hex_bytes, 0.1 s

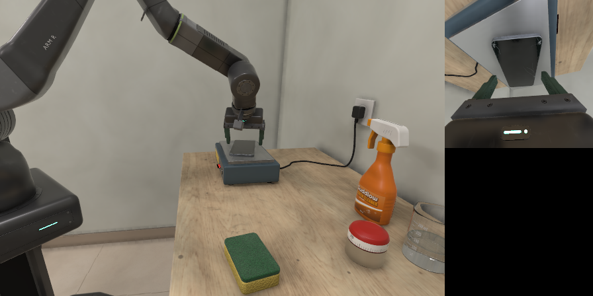R 74 208 736, 8 87 49, -99 0 16, 96. Camera 318, 0 30 95, 100 0 0

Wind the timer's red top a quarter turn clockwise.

89476D767816859853209
